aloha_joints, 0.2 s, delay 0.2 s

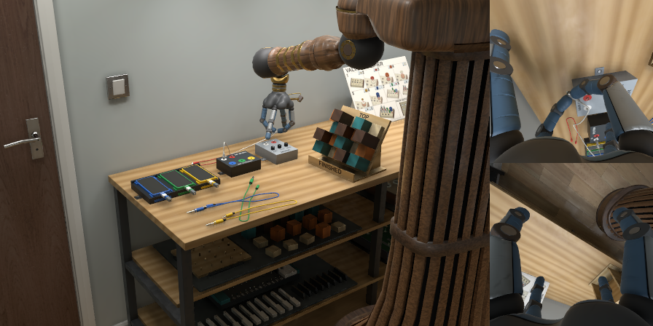R joints 100 83 -89 134 86 -96 -57, 411 -497 283, 0 0 -100, 0 100 0, 195, tips 0 -110 179, 109 0 179, 0 109 179, -109 0 179. L joints 19 74 -96 54 80 -84 87, 813 156 66, -11 10 -99, -65 -76 0, 4, tips 0 12 162, 135 0 166, 0 -12 161, -136 0 166. Torso joints 405. Base. Camera -1331 1166 938, 85 -34 -39, -38 -93 -1
[0.331, 1.294, -1.680, 0.950, 1.394, -1.469, 1.521, 0.02, 0.000, 0.012, 0.162, 0.135, 0.000, 0.166, 0.000, -0.012, 0.161, -0.136, 0.000, 0.166, 1.754, 1.444, -1.545, 2.339, 1.494, -1.677, -0.991, 1.00, 0.000, -0.110, 0.179, 0.109, 0.000, 0.179, 0.000, 0.109, 0.179, -0.109, 0.000, 0.179, 0.405, 0.000, 0.000, 0.000]

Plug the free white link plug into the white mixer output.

[0.323, 1.272, -1.678, 0.926, 1.381, -1.449, 1.511, 0.00, 0.000, 0.010, 0.161, 0.136, 0.000, 0.166, 0.000, -0.009, 0.160, -0.135, 0.000, 0.166, 1.754, 1.443, -1.545, 2.338, 1.494, -1.677, -0.993, 1.00, 0.000, -0.110, 0.179, 0.109, 0.000, 0.179, 0.000, 0.109, 0.179, -0.109, 0.000, 0.179, 0.405, 0.000, 0.000, -0.001]
